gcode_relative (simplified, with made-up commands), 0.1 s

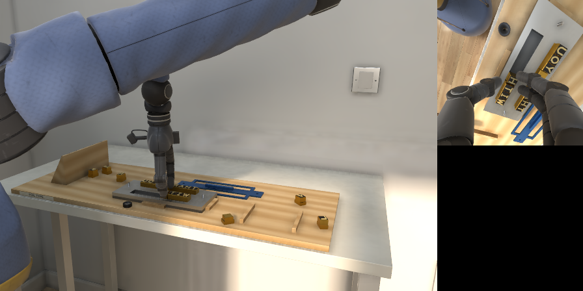R 594 -153 69, 7 0 -100, 87 48 6, 29, tips 0 -28 176, 15 21 177, -15 27 178. Base. Camera -232 -723 447, 87 42 -26, 44 -90 1

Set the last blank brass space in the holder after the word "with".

G91 G1 X-2.9 Y-21.1 Z0.8 A0.0 B0.0 C3.5 S31.6
